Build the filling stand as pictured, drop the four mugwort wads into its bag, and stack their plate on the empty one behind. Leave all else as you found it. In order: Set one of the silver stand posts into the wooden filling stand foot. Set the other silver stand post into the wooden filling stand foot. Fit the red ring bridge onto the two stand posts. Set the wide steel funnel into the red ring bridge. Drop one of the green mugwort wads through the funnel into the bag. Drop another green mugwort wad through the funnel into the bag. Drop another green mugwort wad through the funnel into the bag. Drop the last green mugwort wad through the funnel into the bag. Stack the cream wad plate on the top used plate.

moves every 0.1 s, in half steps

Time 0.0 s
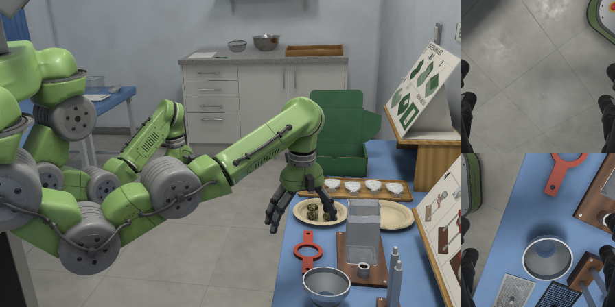C521 R535624470501600509597497524126t518426647i518574647m482574647r482426647e467582431 L456646561510599499422507438126t518574647i518426647m482426647r482574647e404616508

R497498497 L499498499
R495500494500490497500t500506500i500494500m500494500r500506500 L508498509
R489500488500472494500t500512500i500489500m500489500r500511500 L522498526
R482502484500450492500i500489500m500489500r500511500 L522494548507500499500
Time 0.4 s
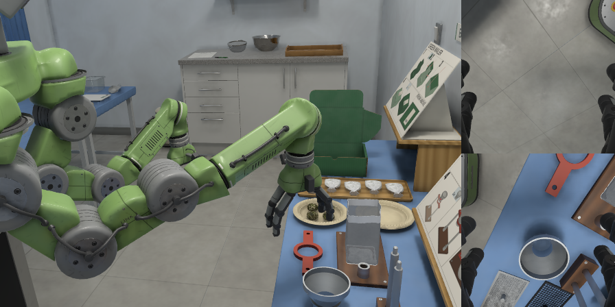C521 R533625469502600510593494537115t518435647i518566647m482566647r482434647e466583430 L459646565510600499422507438126t518574647i518426647m482426647r482574647e406616511

R477504478498432489500t500509499i500489499m500489499r500511499 L515486566519500496500e523510531
R471504475496422487500t500506500i500489500m500489500r500511500 L497480571529498493500e506514516
R468502472496420487500t500505500i500489500m500489500r500511500 L479476569534498490500
R468502472496418487500t500506500i500488500m500488500r500512500 L454478565531498493500e483518497
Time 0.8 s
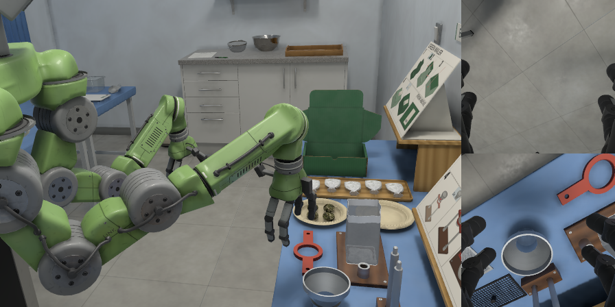C521 R528626464507599510557488581094t518443647i518553647m482553647r482447647e458585426 L458643581515597518423523441126t518574647i518426647m482426647r482574647e409618515

R470504473495418486500t500507500i500489500m500489500r500511500e467522482 L433482565521498499500e487504495
R471506475494418484500t500508500i500489500m500489500r500511500 L417488561513498505500e484498506
R471506475492418486500t500508500i500488500m500488500r500512500 L408494550507498507500
R473502474491418487500t500508500i500488500m500488500r500512500 L402494545504498507500
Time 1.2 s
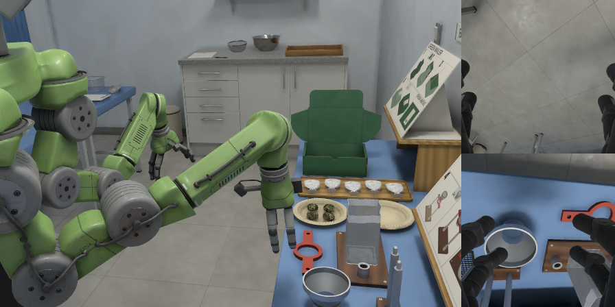C521 R522627459512599511499489599071t518452647i518539647m482539647r482461647e449589421 L440641594512596526423525442126t518574647i518426647m482426647r482574647e405619516

R473504474489418485500t500509500i500488500m500488500r500512500 L401494540503498509500
R471504472489418485500t500509500i500488500m500488500r500512500 L401492540505498509500
R471506472488420484500t500510500i500488500m500488500r500512500 L404490540510498507500
R473506474486420485500t500512500i500494500m500494500r500506500 L420492534511500506500
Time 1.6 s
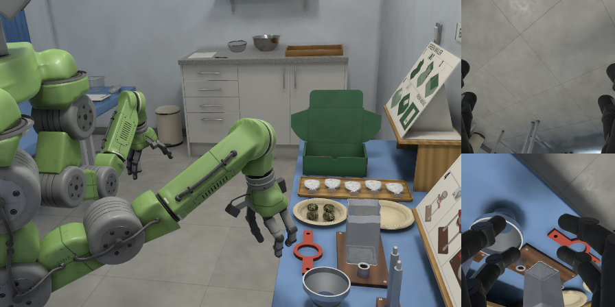C521 R516628453517598511442501582046t518464647i518526647m482526647r482474647e442595417 L419639603507595530422524442126t518574647i518426647m482426647r482574647e401618518

R471504475486418485500t500512500i500494500m500494500r500506500 L441492525510500505500
R471504475484418485500t500512500 L464496514
R470506473484420485500t500504499i500492498m500492498r500508498
R471506472484420485500t500515494i500475490m500475490r500525490
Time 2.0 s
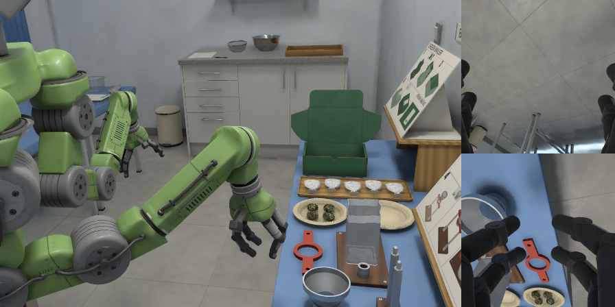C521 R511629448521597512408516535028t518475646i518519646m482519646r482481646e435603414 L413639606506594533422525443126t518574647i518426647m482426647r482574647e399619519

R473506474482418484500t500504500i500499500m500499500r500501500
R473504474479420484500t500511497i500488496m500488496r500512496
R471504475479420484500t500496503i500513505m500513505r500487505
R470504473479420484500
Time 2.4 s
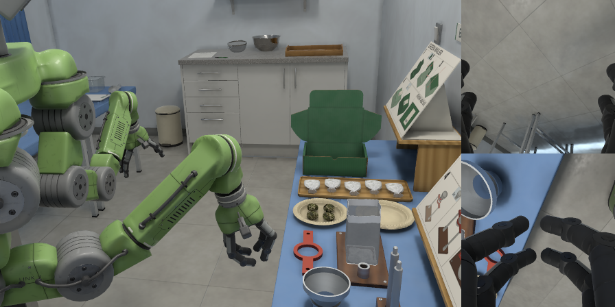C521 R505630443526596512408529475014t518483645i518513645m482513645r482487645e428608410 L413639606505594533422525443126t518574647i518426647m482426647r482574647e399619519

R471504472478420485500
R473504474478422485500
R473506476478426485500i500502500m500502500r500498500
R475504479479436487500
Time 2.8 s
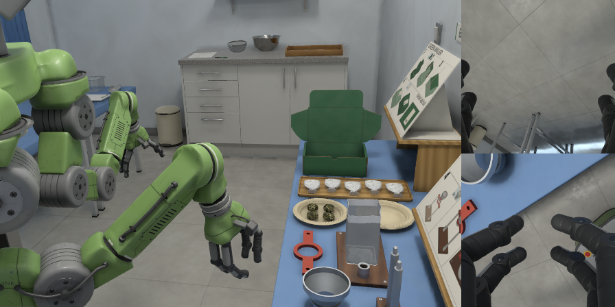C521 R499631438531594512440529426026t518479647i518521647m482521647r482479647e420612406 L414639606505594533422525443126t518574647i518426647m482426647r482574647e399619519

R482502484483450488500 L499498499501500499500
R489502488489470494500
R495502494496488498500 L499498499
hold
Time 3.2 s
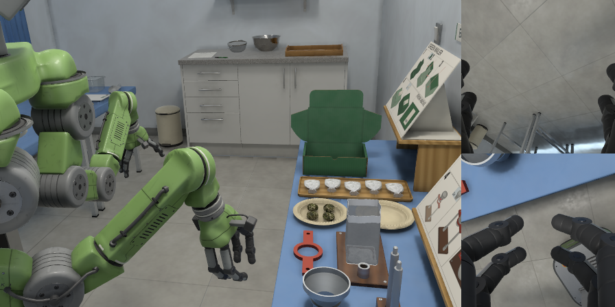C521 R498631436532594512456526414026t518479647i518521647m482521647r482479647e416613405 L414639606506594534422525443126t518574647i518426647m482426647r482574647e399619519

hold
hold
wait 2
R499498496 L497496497
hold
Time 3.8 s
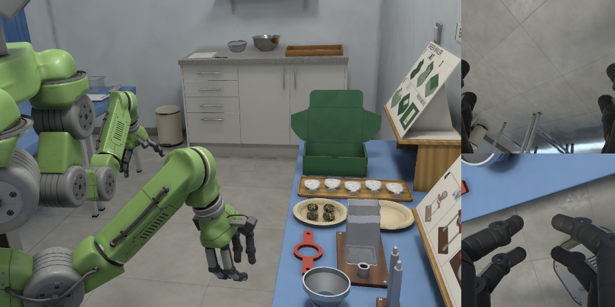C521 R498631436532594512456526414026t518479647i518521647m482521647r482479647e417613405 L413639606506594534422525443126t518574647i518426647m482426647r482574647e399619519

R497498497 L497498497
hold
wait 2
B502504499
B505510496
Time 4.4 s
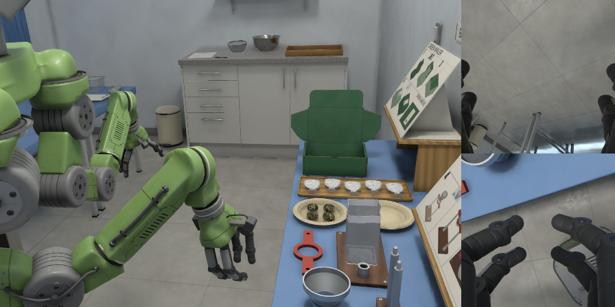C521 R498631436532594513456527414026t518479647i518521647m482521647r482479647e417613405 L413638606506594534422525443126t518574647i518426647m482426647r482574647e400619519

B509518494
B512525491
B515531489
B518537487
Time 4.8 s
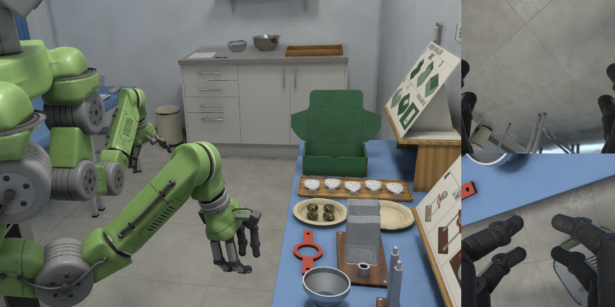C521 R501631443532594512453527416026t518479647i518521647m482521647r482479647e419613415 L421638615507594534420526445126t518574647i518426647m482426647r482574647e405619529

B521543485
B523548483
B526552481
B528556480
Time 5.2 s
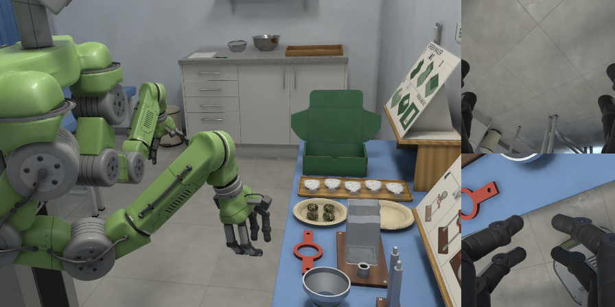C521 R508631458533594510449527418026t518479647i518521647m482521647r482479647e425613433 L437638634508594533418525449126t518574647i518426647m482426647r482574647e417619548

B530559479
B531562478
B532564478
B532565477
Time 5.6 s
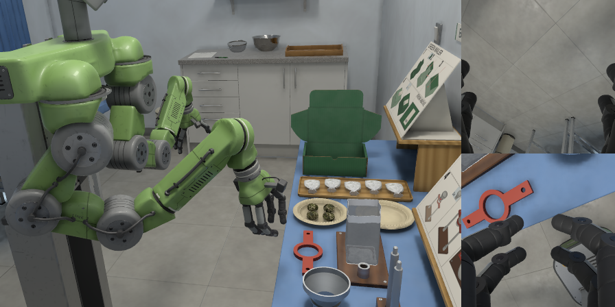C521 R520631478533594508444526421026t518479647i518521647m482521647r482479647e435613458 L460639657510594533415525454126t518574647i518426647m482426647r482574647e434619573

B532565477
B532565477
B531563478
B531561478
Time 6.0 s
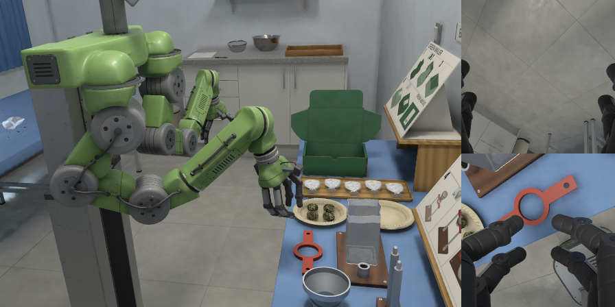C521 R533631497534594505439526425026t518479647i518521647m482521647r482479647e447613483 L485639680513594532412525460126t518574647i518426647m482426647r482574647e454619598

B529558479
B528555480
B525552482
B523547483
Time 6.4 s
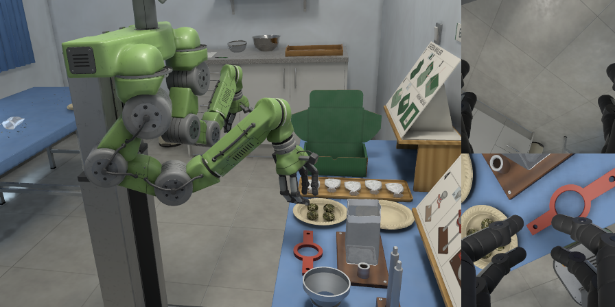C521 R545631513534594503435526429026t518479647i518521647m482521647r482479647e458613504 L508639699514594531410525466126t518574647i518426647m482426647r482574647e472619618

B520542485
B518536487
B515530490
B511523492
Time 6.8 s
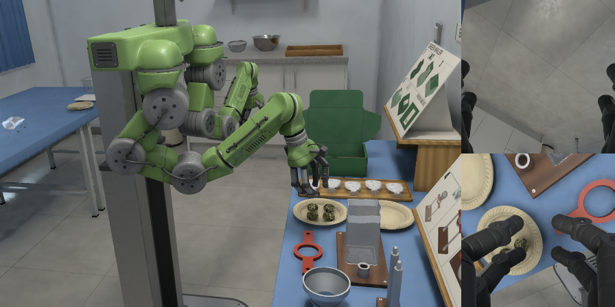C521 R554631523534594502432526432026t518479647i518521647m482521647r482479647e467613518 L524639710516594530408525469126t518574647i518426647m482426647r482574647e485619631

B508516494
B505509497
hold
hold
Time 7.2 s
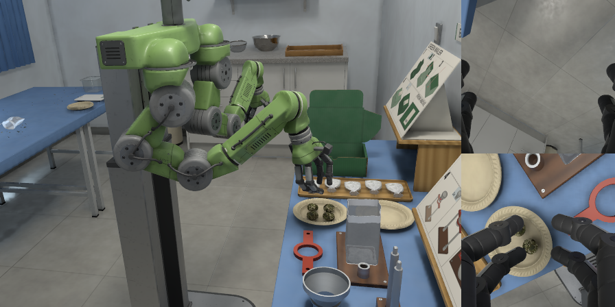C521 R556631526534594502431526432026t518479647i518521647m482521647r482479647e469613521 L529639713516594530408525470126t518574647i518426647m482426647r482574647e489619635

hold
hold
hold
hold
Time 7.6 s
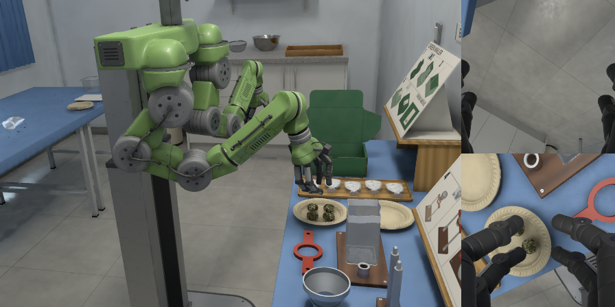C521 R556631526534594502431526432026t518479647i518521647m482521647r482479647e469613521 L529639713516594530408525470126t518574647i518426647m482426647r482574647e489619635

hold
hold
R505490479497500500500
R513480458496500501500
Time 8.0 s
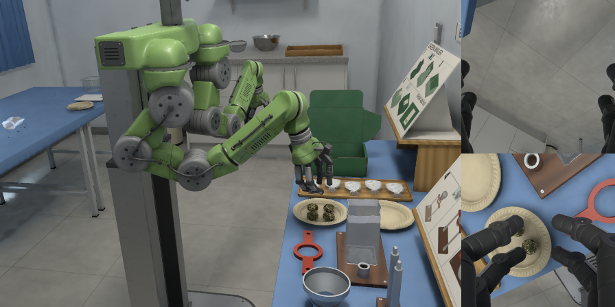C521 R557631524534594501431526432026t518479647i518521647m482521647r482479647e470613521 L529639713516594530408525470126t518574647i518426647m482426647r482574647e489619635

R524470434493502501500
R530464418490502501500
R530464406489502502500e556486481
R529468402489502502500e557490477
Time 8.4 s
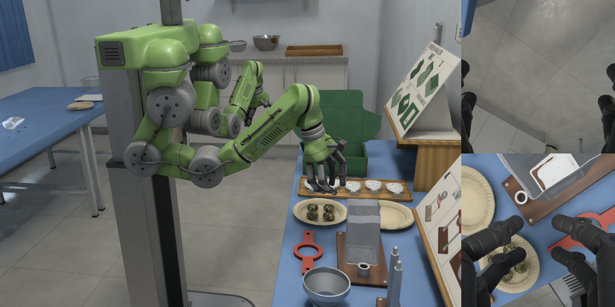C521 R563624508532594495430520431026t518479647i518521647m482521647r482479647e480610518 L529639713516594530408525470126t518574647i518426647m482426647r482574647e489619635

R526474399489502502500
R524480399489502502500
R519488397487502501500
R515494396487502501500
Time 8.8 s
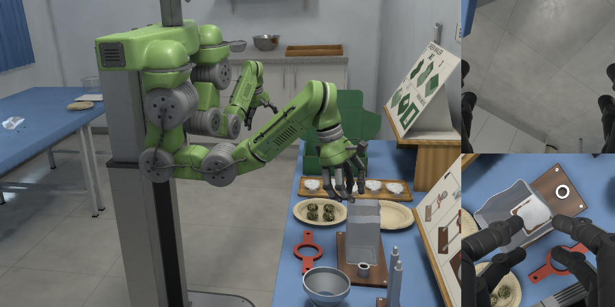C521 R568620486530594487429513431026t518479647i518521647m482521647r482479647e489606512 L529639713516594530408525470126t518574647i518426647m482426647r482574647e489619635

R514494394487502501500
R514492394487502501500
R514488394487502501500
R515486396487502501500
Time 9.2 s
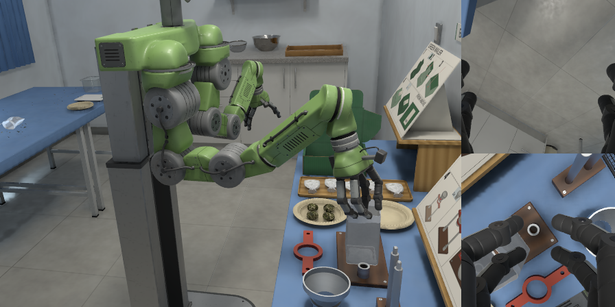C521 R571618464528594479428506431026t518479647i518521647m482521647r482479647e496603503 L529639713516594530408525470126t518574647i518426647m482426647r482574647e489619635

R515484399487502501500
R513484406490502501500
R508498432492502500500
R504512461
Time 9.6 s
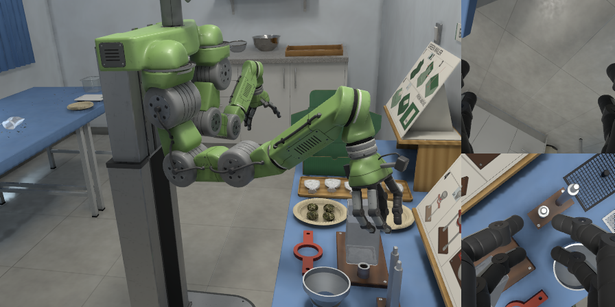C521 R574616444526593473427501432026t518479647i518521647m482521647r482479647e502599495 L529639713516594530408525470126t518574647i518426647m482426647r482574647e489619635

R501512486
R500502497
R499500501
hold
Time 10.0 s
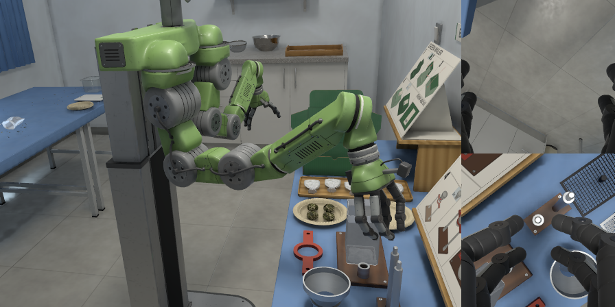C521 R574617442527592472427500432026t518479647i518521647m482521647r482479647e502600494 L529639713516594530408525470126t518574647i518426647m482426647r482574647e489619635

hold
hold
R500518497501500501500
R502536496
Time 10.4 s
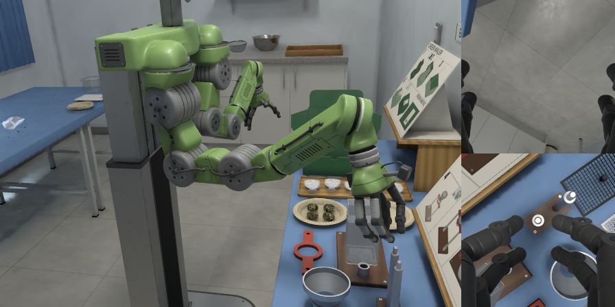C521 R575620442526592472427500432026t518479647i518521647m482521647r482479647e502601494 L529639713516594530408525470126t518574647i518426647m482426647r482574647e489619635

R502554496503500503500
R500560497
R499556499
R497540500
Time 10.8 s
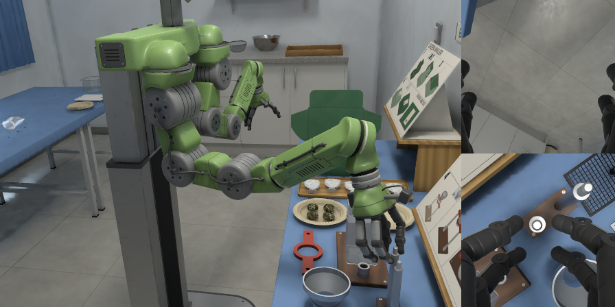C521 R575632441525593473427500432026t518479647i518521647m482521647r482479647e501607495 L529639713516594530408525470126t518574647i518426647m482426647r482574647e489619635

R499520501
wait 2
R497498500
Rt500503500i500497500m500497500r500503500
Rt500505500i500495500m500495500r500505500
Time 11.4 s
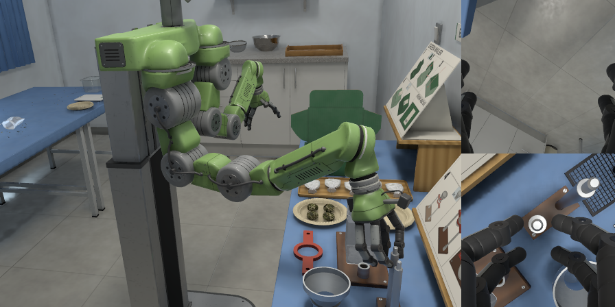C521 R575634441525593473427500432025t518479647i518521647m482521647r482479647e500609495 L529639713516594530408525470126t518574647i518426647m482426647r482574647e489619635

hold
Rt500505500i500495500m500495500r500505500
Rt500505500i500495500m500495500r500505500
Rt500505500i500495500m500495500r500505500
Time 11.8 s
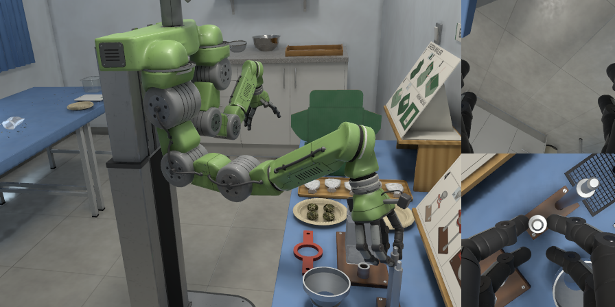C521 R575634441525593473427500432014t518485647i518515647m482515647r482485647e500609495 L529639713516594530408525470126t518574647i518426647m482426647r482574647e489619635

Rt500501500i500499500m500498500r500502500
Rt500513494i500480491m500482492r500518492
Rt500525485i500463477m500466478r500534478
Rt500533479i500455467m500460469r500540469
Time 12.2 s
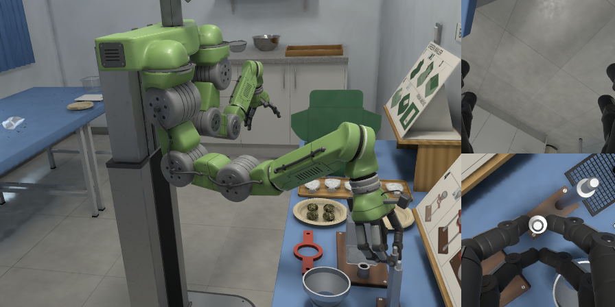C521 R575634441525593473427500432010t518488646i518513646m482505643r482495643e500609495 L529639713516594530408525470126t518574647i518426647m482426647r482574647e489619635

R497494500t500531480m500465473r500535473
R497474500t500532479i500454466m500464472r500536472
R499452501i500454465
R501434507e519472494 Le500498500
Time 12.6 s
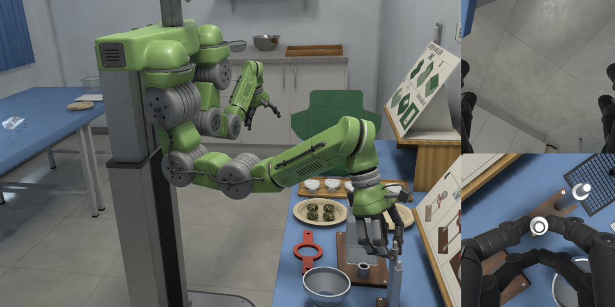C521 R575629441525593473427500432008t518489645i518513646m482505642r482495642e501606494 L529638713516594530408525470126t518574647i518426647m482426647r482574647e489619635

R505430523500498500500
R515456554500494500500
R522490586500490500500
R530508603500488500500
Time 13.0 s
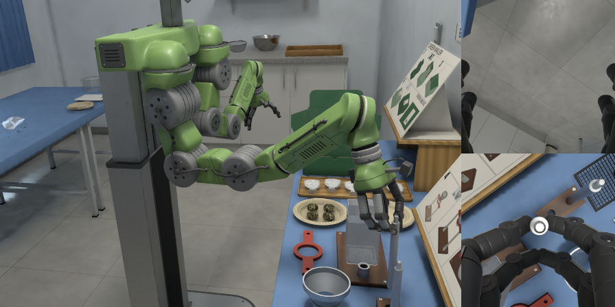C521 R578620452526593474430500429008t518489645i518513646m482505642r482495642e504603498 L529638713516594530408525470126t518574647i518426647m482426647r482574647e489619635

R533508606500490500500
R534506605501490501500
R537502602501488501500
R537498602501488499500
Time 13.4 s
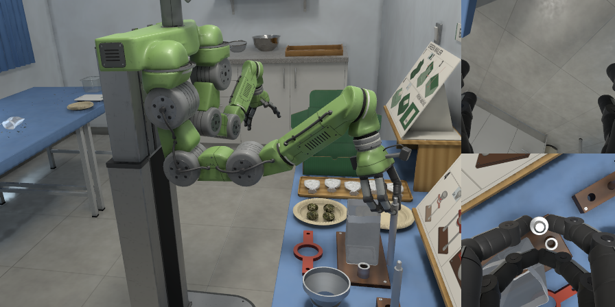C521 R586622475527593476435499424008t518489645i518513646m482505642r482495642e506604507 L529639713516594530408525470126t518574647i518426647m482426647r482574647e489619635

R536496600501490499500
R530494603501490499500
R523490604500488500500
R499488605500488500500
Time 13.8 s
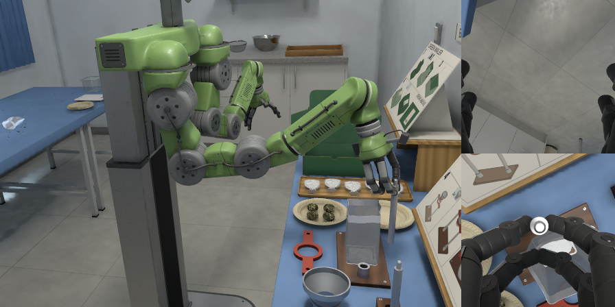C521 R594621497529593478442499419008t518489645i518513646m482505642r482495642e509602516 L529639713516594530408525470126t518574647i518426647m482426647r482574647e489619635

R474486598501490499500
R442488579501490499500
R422488557500490500500
R434504529501492501500
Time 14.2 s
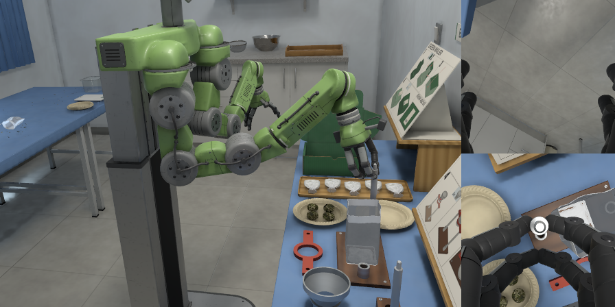C521 R584618515532593480448500415008t518489645i518513646m482505642r482495642e500604523 L529639713516594530408525470126t518574647i518426647m482426647r482574647e489619635

R460520510
R483520499501498501500
hold
hold
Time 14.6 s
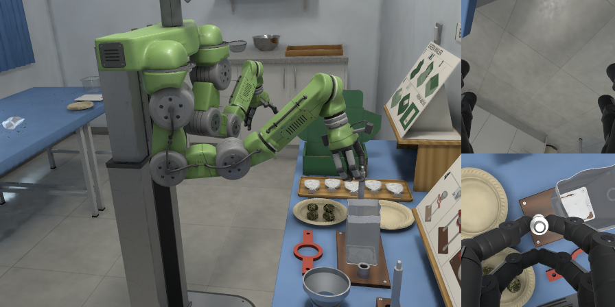C521 R579621516532593482450500413008t518489645i518513646m482505642r482495642e495606523 L529639713516594530408525470126t518574647i518426647m482426647r482574647e489619635

hold
hold
hold
R499504499499500501500
